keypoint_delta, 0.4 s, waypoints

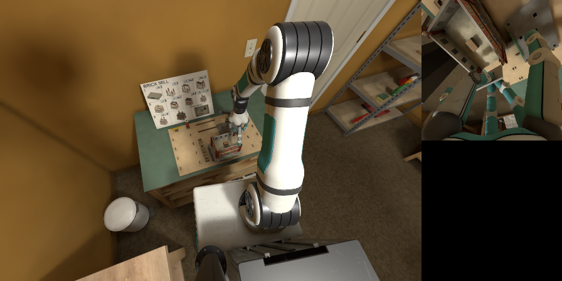R 150 744 508, 7 99 -11, 95 -4 32, 3, tips 0 -8 146, 89 -29 145, 6 8 148, -6 8 147, -90 -29 145. Base. Camera 920, 0 86 51, 100 0 0

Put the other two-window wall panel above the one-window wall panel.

R500507501505500500497500497t501508496i500500500m494494496r507493495l500500500 B500500500
